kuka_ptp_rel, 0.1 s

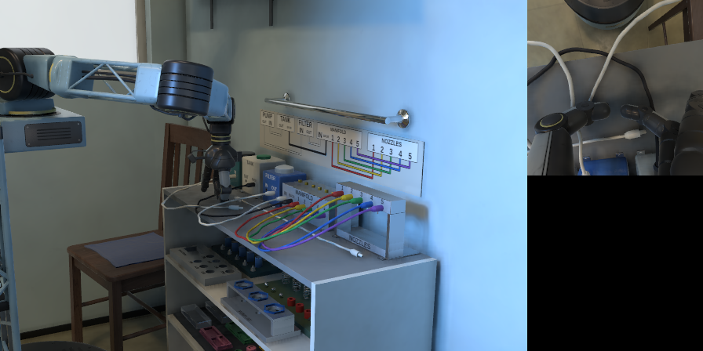R joints 64 91 76 121 82 -78 163, 592 -70 19, 0 1 -100, 27 96 1, 14, tips 0 -20 158, 30 123 159, 0 18 160, -30 125 157. Torso joints 533. Camera -269 -1702 491, 52 83 -21, 85 -53 0

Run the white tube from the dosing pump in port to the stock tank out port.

PTP_REL {A1 0.82, A2 0.15, A3 -0.40, A4 -0.22, A5 -0.24, A6 0.22, A7 -0.97}
SET_torso({t1 2.1})
